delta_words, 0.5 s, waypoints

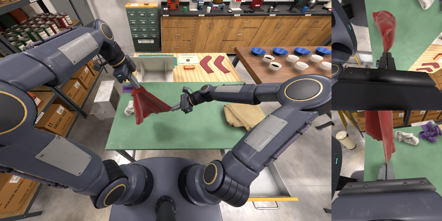R 44 554 399, -76 65 3, 4 -1 100, 2. L -134 359 395, 35 94 2, -3 0 100, 2. Base. Head 0 55. Camera 1591, 0 82 57, 100 0 0

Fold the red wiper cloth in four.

R right 35 up 32 near 3 ccw 2 tipright 16 close 2 L left 11 down 27 near 4 tipright 8 open 1 E501499
